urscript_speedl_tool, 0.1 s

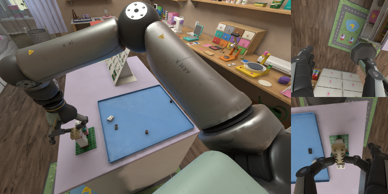R -298 449 268, -1 100 0, -92 -1 -39, 18, tips 0 -19 128, 23 78 145, 0 16 129, -23 78 145. L -665 344 -59, 0 100 0, 85 0 52, 126, tips 0 76 145, 23 -74 147, 0 -74 147, -23 -74 147. Base. Head -32 43. Camera 595, 0 69 73, 100 0 0

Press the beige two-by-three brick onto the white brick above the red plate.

speedl(in_tool([0.005, 0.003, -0.017, 0.00, 0.00, 0.00]), a=5) # right
rq_move(250) # right
set_thumb([0.000, -0.011, 0.013]) # right
set_index([0.000, 0.000, 0.000]) # right
set_middle([0.000, 0.023, 0.025]) # right
set_ring([0.000, 0.000, 0.000]) # right
speedl(in_tool([0.000, 0.000, 0.000, 0.00, 0.00, 0.00]), a=5) # left
rq_move(0) # left
set_thumb([0.000, 0.000, 0.000]) # left
set_index([0.000, 0.000, 0.000]) # left
set_middle([0.000, 0.000, 0.000]) # left
set_ring([0.000, 0.000, 0.000]) # left
set_base([0.000, 0.000, 0.00])
set_head([0.00, 0.00])
